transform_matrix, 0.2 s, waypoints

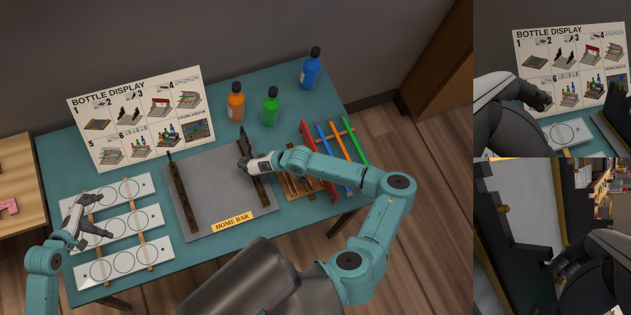R 532 -217 99, 64 -5 -76, -1 100 -7, 31, tips 15 24 124, 21 70 125, 5 70 125. L 474 264 241, 0 -64 -77, -100 1 0, 96, tips 15 12 123, 21 -106 124, 4 -106 125. Base. Camera 32 51 1493, 35 -15 -93, -37 -93 1
right matrix: -0.766 -0.006 0.642 0.532 -0.051 0.997 -0.051 -0.217 -0.640 -0.072 -0.765 0.099; gripper: 0.031; thumb: 0.015 0.024 0.124; index: 0.021 0.070 0.125; middle: 0.005 0.070 0.125
left matrix: -0.003 -1.000 -0.004 0.474 -0.767 0.005 -0.642 0.264 0.642 0.001 -0.767 0.241; gripper: 0.096; thumb: 0.015 0.012 0.123; index: 0.021 -0.106 0.124; middle: 0.004 -0.106 0.125
base: 0.000 0.000 0.000

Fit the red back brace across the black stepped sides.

right matrix: -0.767 -0.007 0.642 0.518 -0.051 0.997 -0.051 -0.217 -0.640 -0.072 -0.765 0.124; middle: 0.005 0.069 0.125
left matrix: -0.003 -1.000 -0.004 0.474 -0.767 0.005 -0.641 0.264 0.641 0.001 -0.767 0.241
